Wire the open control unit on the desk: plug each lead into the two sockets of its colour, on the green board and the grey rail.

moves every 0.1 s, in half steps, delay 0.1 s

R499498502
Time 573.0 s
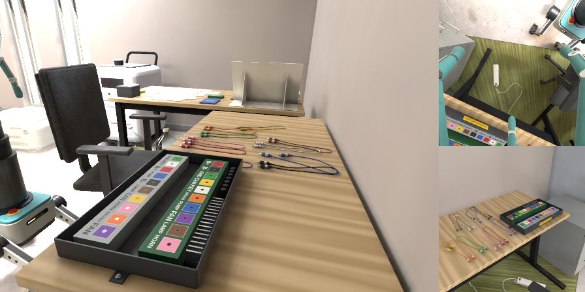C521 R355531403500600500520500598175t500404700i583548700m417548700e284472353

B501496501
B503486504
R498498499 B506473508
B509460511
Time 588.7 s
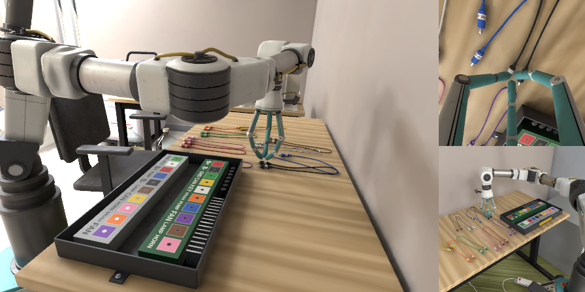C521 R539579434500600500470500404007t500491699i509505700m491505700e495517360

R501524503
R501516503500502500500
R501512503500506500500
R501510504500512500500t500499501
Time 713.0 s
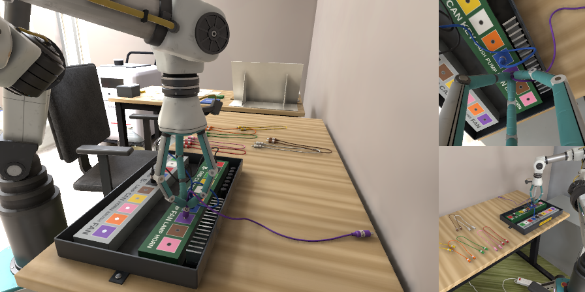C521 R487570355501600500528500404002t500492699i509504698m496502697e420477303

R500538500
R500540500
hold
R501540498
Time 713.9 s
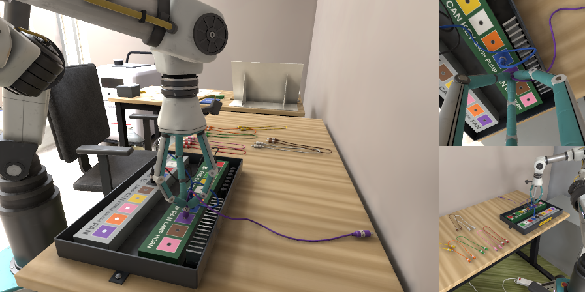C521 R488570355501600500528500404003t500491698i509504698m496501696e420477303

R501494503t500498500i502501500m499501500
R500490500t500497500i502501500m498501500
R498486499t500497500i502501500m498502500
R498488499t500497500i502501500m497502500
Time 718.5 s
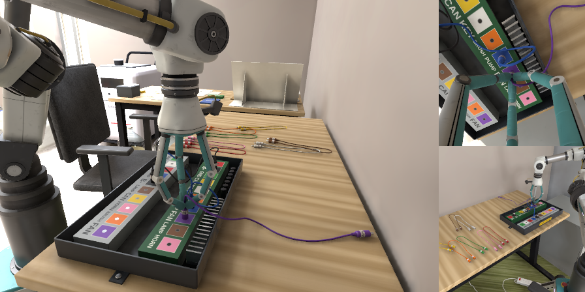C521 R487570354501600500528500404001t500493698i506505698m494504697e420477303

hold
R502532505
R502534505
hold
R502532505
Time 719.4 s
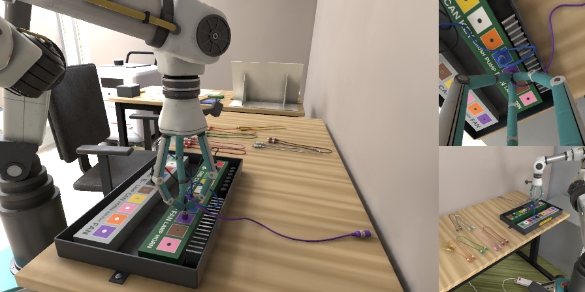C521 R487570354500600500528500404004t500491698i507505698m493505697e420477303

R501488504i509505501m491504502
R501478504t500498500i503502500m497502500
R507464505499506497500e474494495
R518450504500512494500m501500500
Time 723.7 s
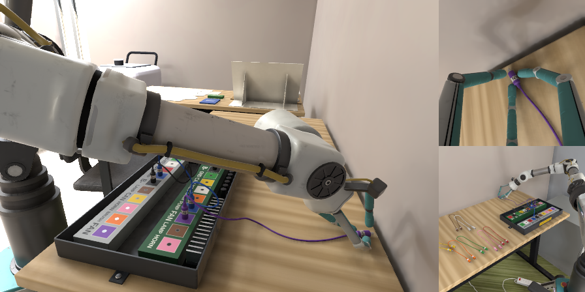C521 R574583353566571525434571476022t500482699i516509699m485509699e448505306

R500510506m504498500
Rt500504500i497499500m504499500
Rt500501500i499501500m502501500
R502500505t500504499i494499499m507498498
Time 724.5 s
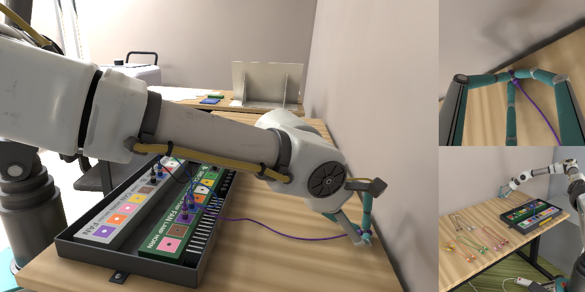C521 R574582354566571524434571476009t500492698i512505699m490504699e448505306

R477458500489488507500
R456448497481476512500
R434444494473464518500e460470486
R413448489469450523500
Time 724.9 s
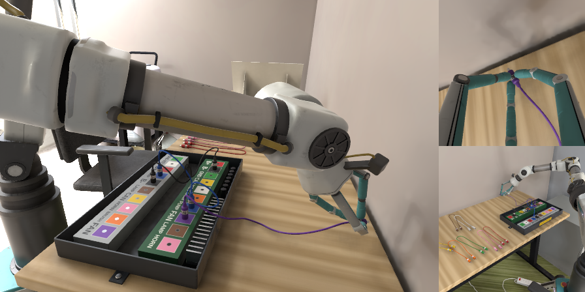C521 R568575352561576524433565464009t500492698i512505699m490504699e445501305

R397456485465438528500m507499498
R390466483466430531500
R387474484470426532500
R386486481476424532500
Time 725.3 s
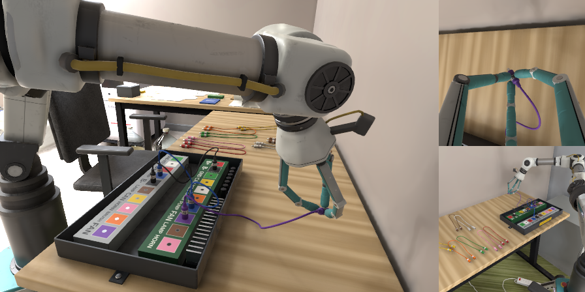C521 R548567349537589526445543428008t500492698i512505699m490504699e439496303

R386494481482422534500
R384498481488420534500
R384500481493418533500e489496496
R384502481501418532500e489498496
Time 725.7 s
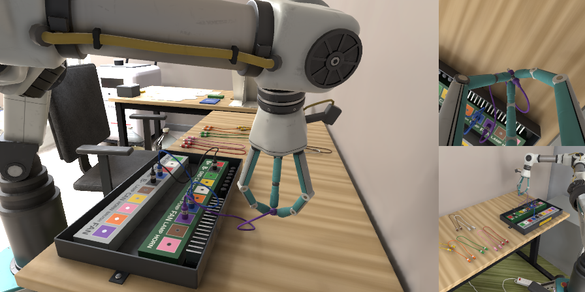C521 R524566346506596526480527406008t500492698i512505699m490504699e436493302

R384504481506418532500m507499498e491500497
R386504481513420534500
R385506483518420534500i492498498
R386504481526422535500
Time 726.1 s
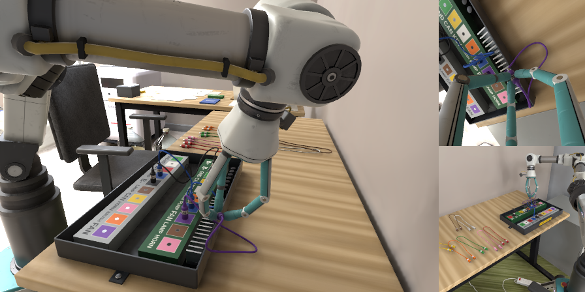C521 R501566342474593526524532408008t500492698i512505699m490504699e435493302

R384506481531426534500
R384506481537428534500
R383508483541432533500e490466505
R387510484546438533500e493460508
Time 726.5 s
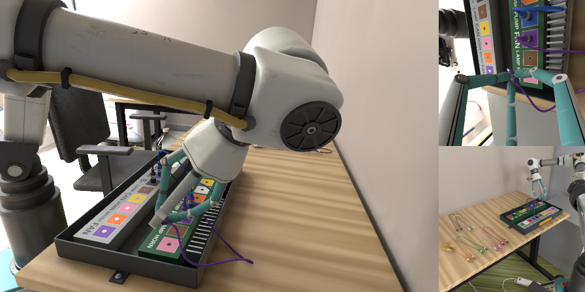C521 R477566338444580524552556436008t500492698i512505699m490504699e434492302

R393514484546446531500e495468507
R409516487543454528500e496492501
R426518489538464524500
R447516494528476516500
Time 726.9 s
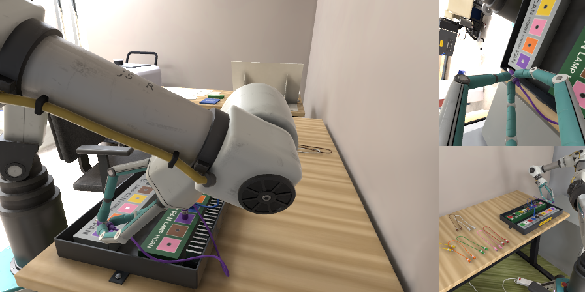C521 R457567334424561522555579473008t500492698i512505699m490504699e433488303

R465514496518486510500m507499498
R484518499509492505500
R496524501
R501528503
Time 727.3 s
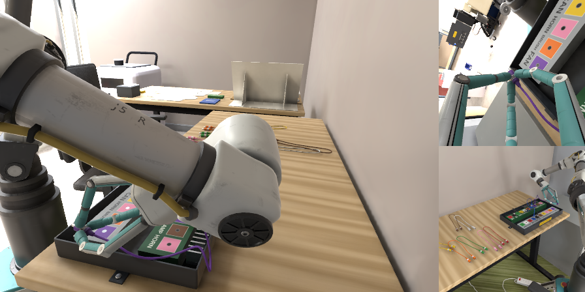C521 R450569333418553521552585487008t500492698i512505699m490504699e433489302

R501526503i494499498m505499499
R501522503i498500500m502500500
R501520503t500499500i501500500m499500500
R501516503
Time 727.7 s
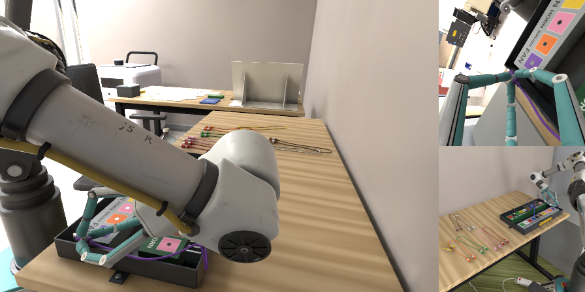C521 R451573333418553521551585487009t500492698i513505699m489505699e435491302

R501514503
hold
Rt500497501i497501500m503501500
Ri495500500m504500500
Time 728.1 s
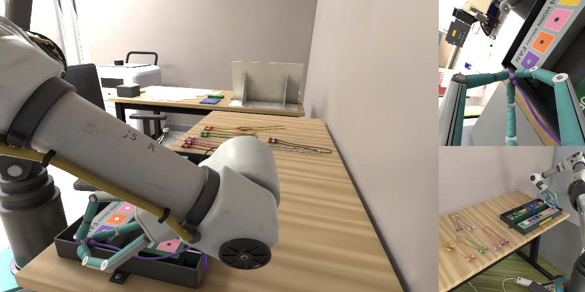C521 R451575333418553521551585487012t500488698i513505699m489504699e436492303

Rt500498501m504499500
Ri498502500m501500500
Rt500505499i494499498m506498498
Rt500507498i493499498m507497497
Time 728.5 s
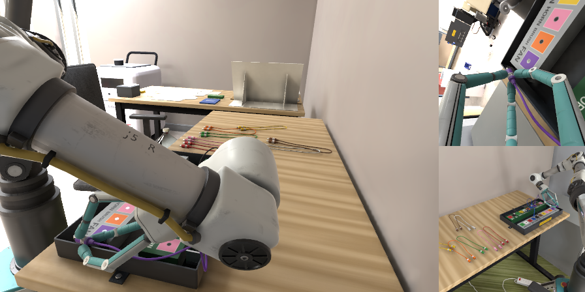C521 R451575333418553521552585487012t500485700i512504699m491504700e436492303

Ri493498498
hold
Rm506497498
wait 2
R501494503t500510496i488494495m512493495
R501482504498500499500t500516494i480490491m519489491
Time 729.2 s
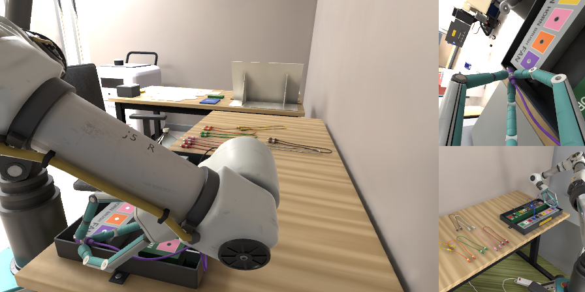C521 R451575333418553521552585487010t500487699i511504699m492504699e436492303

R501464504492504499500t500517494i478488490m521488490
R499448508482508498500i478487490m521488490
R500434511464518494500
R499426515448528492500e461414516
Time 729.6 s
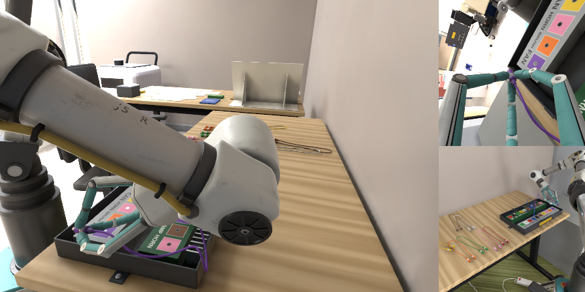C521 R451568334419555519552583480008t500489698i510504699m493504699e433489303

R499430516432538489500e464378536
R499440521421546485500e464368549
R501456522418552480500e459382551
R499470521419556478500
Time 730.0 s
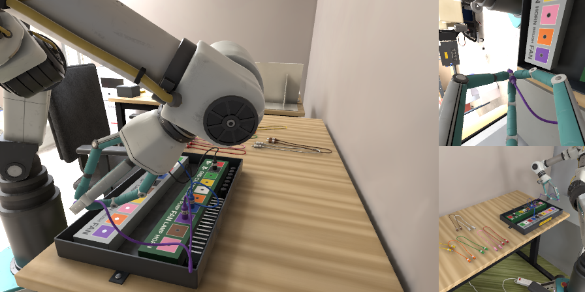C521 R451557336428568510547560436008t500489698i510504699m493504699e428470308

R498484518424560476500e451422538
R498494518427562472500e448436533
R498498518428566469500e440466513
R498498518432568466500e437488499
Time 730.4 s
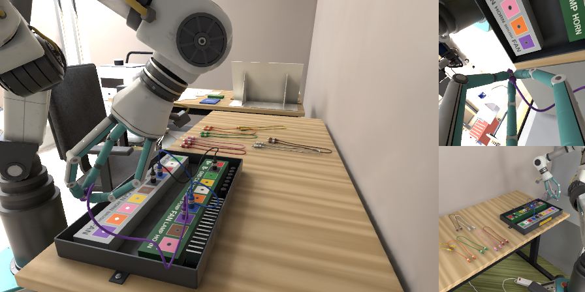C521 R451555338442581498522514404008t500489698i511504699m493504699e421454316

R500498519435570462500e433514481
R498500518439570462500e440526473
R498506523444570459500e449534471
R498514525449570459500e462532474
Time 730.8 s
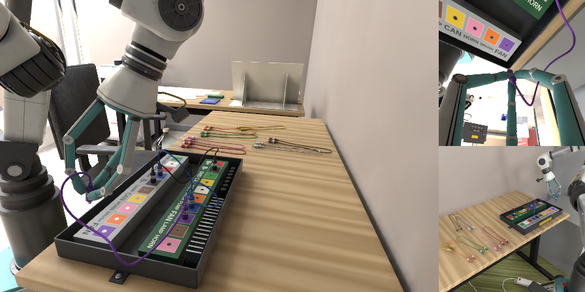C521 R452555340458590485478474406008t500489698i510504699m493504699e412455314

R500528525458562462500e480530478
R502540524466548469500e498514489
R502548520479532480500e508508496
R501550515489518488500
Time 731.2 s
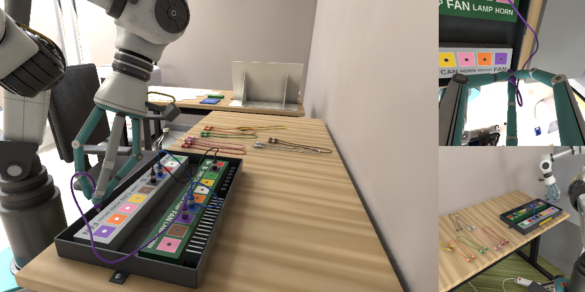C521 R452560343472592474441462429008t500489698i510504699m493504699e411460310

R502540507496508494500
R501530503i479486490m521488490
hold
hold
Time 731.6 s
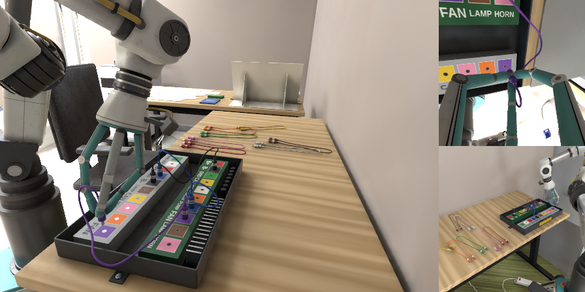C521 R452567344474592473436462433008t500489698i511504699m493504699e415461310

R501502504
hold
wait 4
R504500501
hold
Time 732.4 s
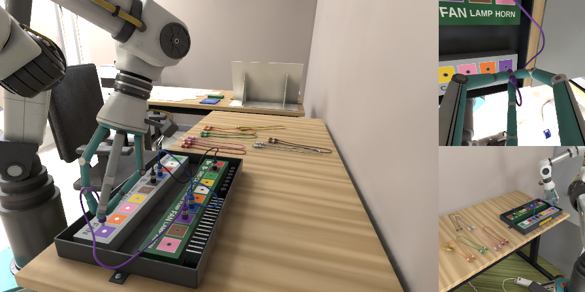C521 R452567344474593473436462433008t500489698i511504699m493504699e415461310

hold
hold
R502510501508504501500i477487489m520487490
R502516501514506503500
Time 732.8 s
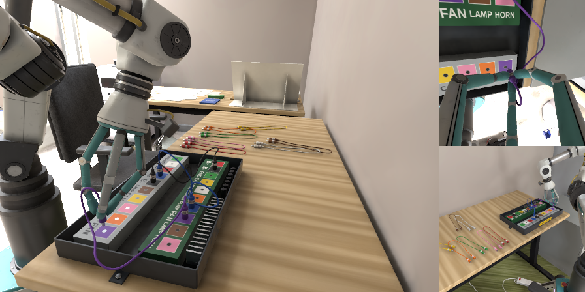C521 R453567344474593473436462433008t500489698i511504699m493504699e415461310

R503520499514504503500
R501520503
R499516504
R497510503
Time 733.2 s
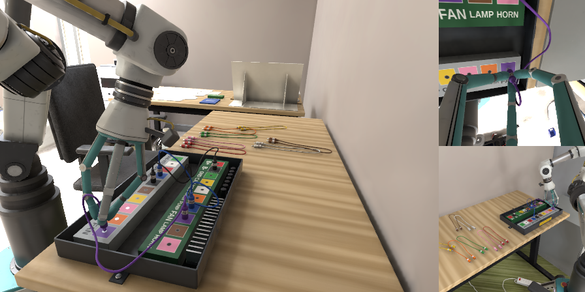C521 R453571344472594480435466432008t500489698i511504699m493504699e413463309

R500506500
R504504499
R508504501
R509504505
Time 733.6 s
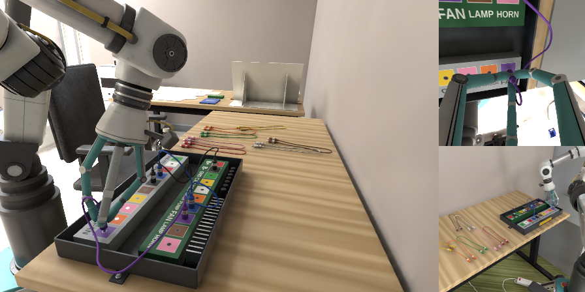C521 R453571344472594480435466432008t500489698i511504699m493504699e413463308

R504506508
R499506508
R496506505i477489490m521488490
R496506501
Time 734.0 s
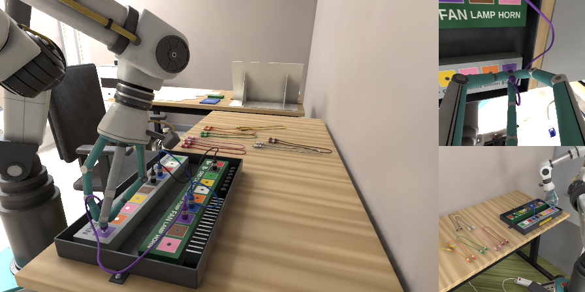C521 R453571344472594480435466432007t500489698i511504699m493504698e414464308

R500506500
R504508501
hold
hold
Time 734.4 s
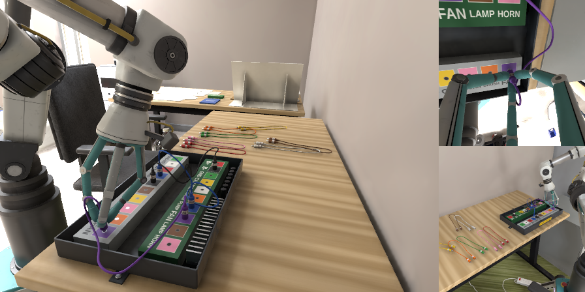C521 R453572344472594480435466432007t500489698i510504699m493504699e414464308

hold
R503508503
R502508505
R503510503
R501510503
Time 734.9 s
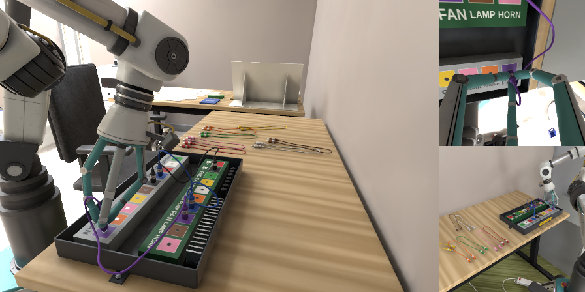C521 R453572344472594480435466432007t500489698i510505699m493504699e414464308

R502510501
R503512499
R504514501
R503518503
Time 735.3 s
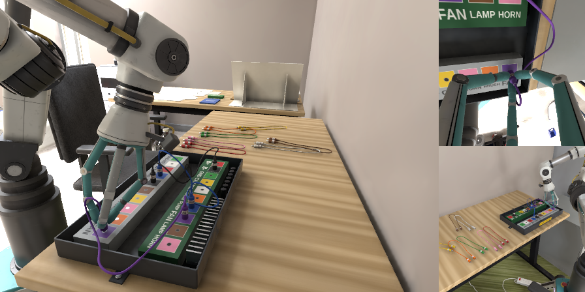C521 R453572344472594480435466432007t500490698i510505699m493505699e414464308

hold
R503512503
hold
hold
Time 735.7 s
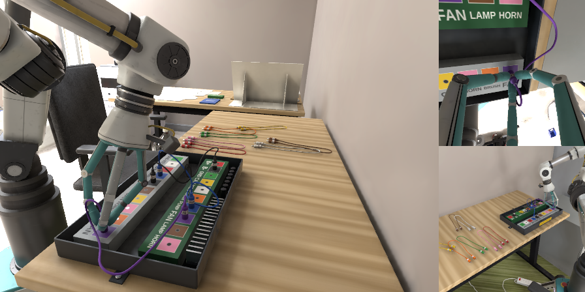C521 R453573344472594480435466432007t500491698i510506699m493505699e415465308

R503514503
R503516503
hold
Rt500510497i483489493m516489493
R501506503t500503499i494496498m506496498
R499498502t500499500i500499500m500499500
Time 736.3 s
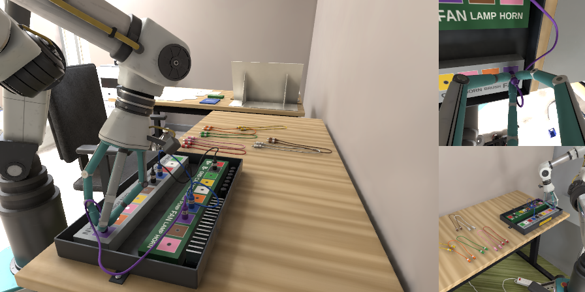C521 R453574344472594480435466432007t500492697i510507699m493506699e416465308

R499494502t500498500i501500500m499500500
R499492502t500498500i501500500m499501500
R501490503t500498500i501501500m499501500
R503484503t500498500i501501500m498501500
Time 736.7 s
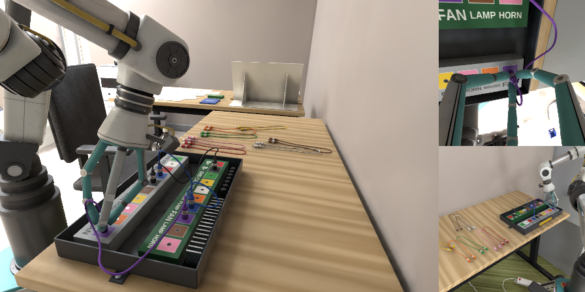C521 R453573344472594480435466432012t500488698i512507699m491507699e414464308

R502472505
R501462504t500499501i501501500m496502500
R501454504t500498501
R501454503t500497501i501500500m497501500
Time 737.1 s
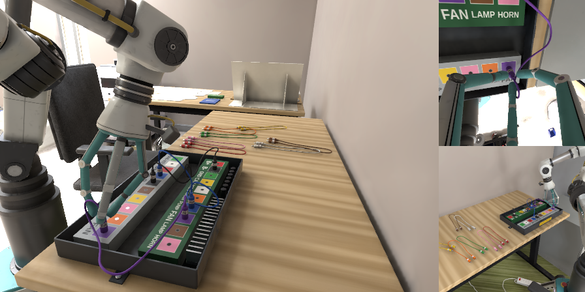C521 R453568344472594480435466432016t500486698i513508699m488508699e412462309

R501462503t500497501i501500500
R501474503
Rm499500500
R503496503
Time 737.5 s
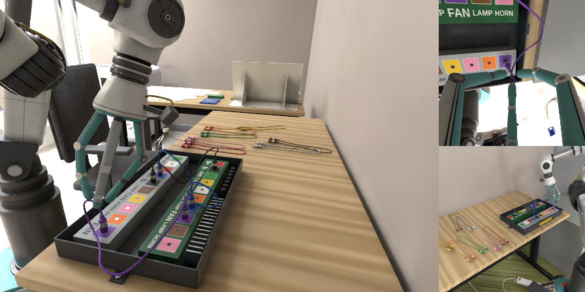C521 R453561344472594480435467432021t500483699i515509699m486509699e408460310

hold
hold
hold
Re479518486
Re480546472
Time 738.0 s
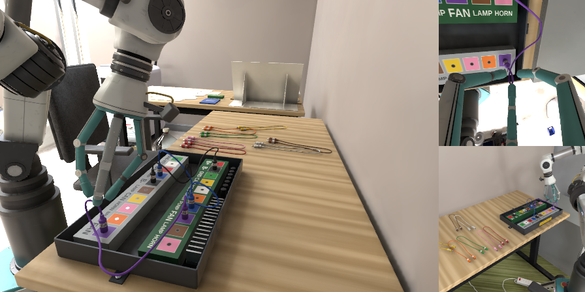C521 R453560344472594480435466432022t500483699i515509699m485509699e408459311

R501502503e482568460
Re485578459
Re488578462
Re490578467
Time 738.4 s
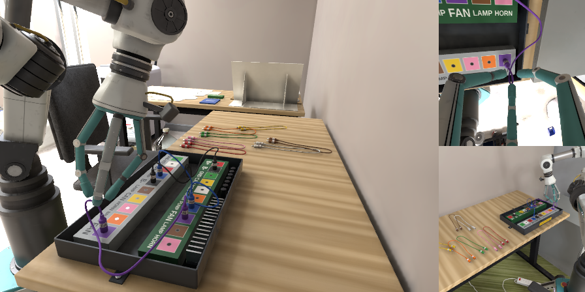C521 R453560344472594481435467432022t500483699i515509699m485509699e408470305

Re491574471
Re491572476
Re493570478
Re494570481
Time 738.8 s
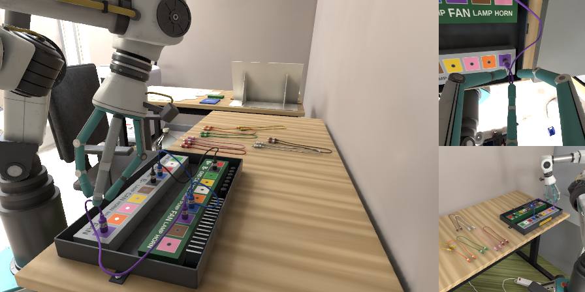C521 R453560344472594481435467432022t500483699i515509699m485509699e410484299

Re495564485
Re494564487
Re493558491
hold
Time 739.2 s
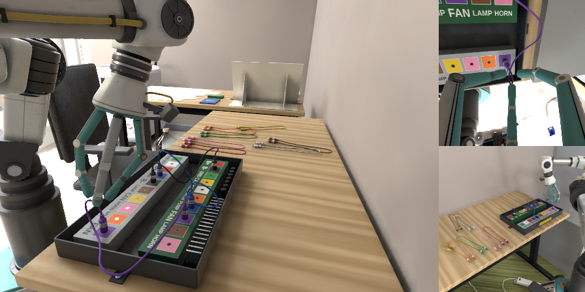C521 R453560344472594481435467432022t500483699i515509699m485509699e412497296

hold
hold
hold
R504492508504494499500e475492498
